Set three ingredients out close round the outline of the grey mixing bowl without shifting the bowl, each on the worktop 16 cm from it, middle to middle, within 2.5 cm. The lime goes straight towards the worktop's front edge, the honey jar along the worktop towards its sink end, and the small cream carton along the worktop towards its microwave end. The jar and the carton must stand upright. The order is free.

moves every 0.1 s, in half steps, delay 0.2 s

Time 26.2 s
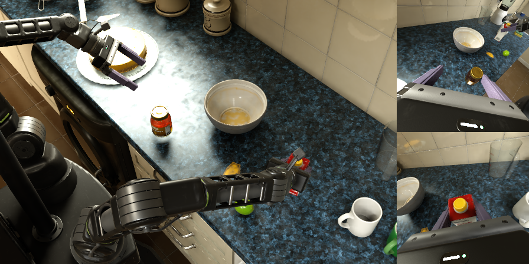C552 R556792443538565565586500449054e459712366 L436778524574566487489494401110e323710479

R458458555500492500500
R449450566500490500500
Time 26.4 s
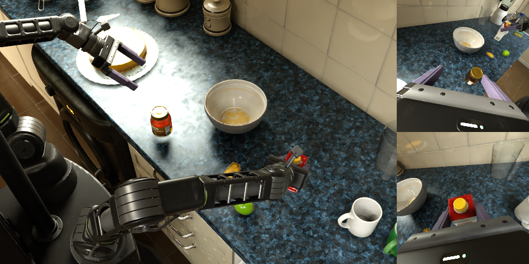C552 R553790446537565566587500451054e458711367 L436778524574566487489494401110e323710479

R444448572500490500500
R443448575500490500500
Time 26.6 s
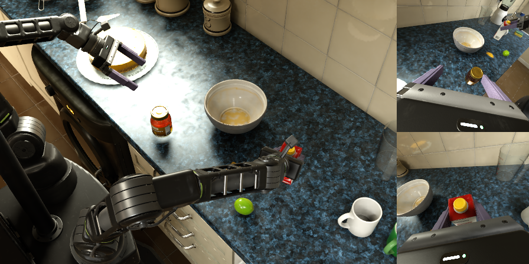C552 R549785453535565567589500454054e455710368 L436778524574566487489494401110e323710479

R442452576500488500500
R443452578502488499500
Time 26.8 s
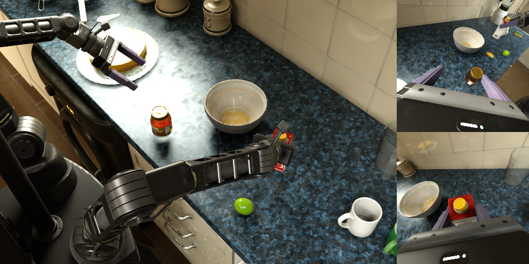C552 R542780461532565569590500457054e453708370 L436778524574566487489494401110e323710479

R443454578502490499500
R441458579500490500500
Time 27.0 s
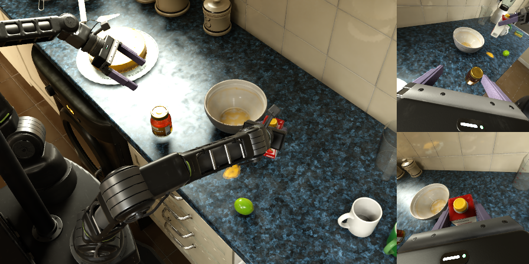C552 R536775470529565570592500461054e453708371 L436778524574566487489494401110e323710479

R441464582500490500500
R441468582502490499500
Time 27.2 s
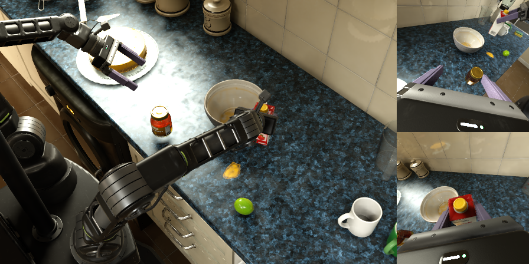C552 R529770479527565571594500465054e453707373 L436778524574566487489494401110e323710479

R439472583502490499500
R437476584502488499500
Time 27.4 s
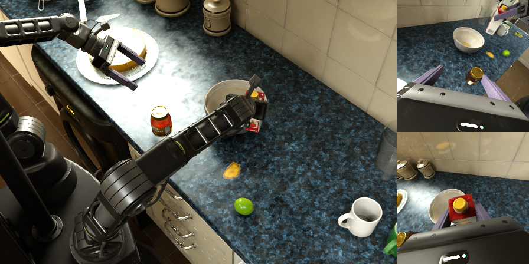C552 R523767488524565572595500468054e454708375 L436778524574566487489494401110e323710479

R437482584500488500500
R437488584501490502500
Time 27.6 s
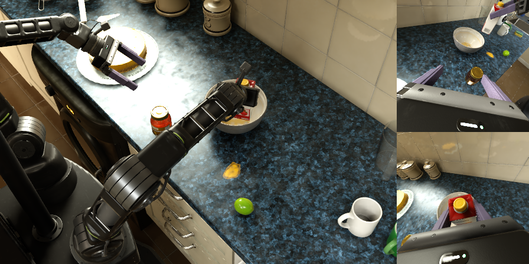C552 R516764498521565573596500472054e457708379 L436778524574566487489494401110e323710479

R437492584503490500500e524514547
R437496584502490499500e519512553
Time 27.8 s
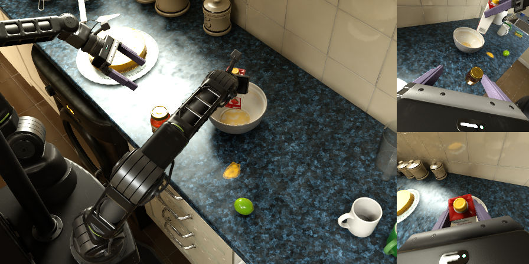C552 R509763508518566573597500477054e459709384 L436778524574566487489494401110e323710479

R439502583502490499500e505508565
R440510585502490499500e495506572
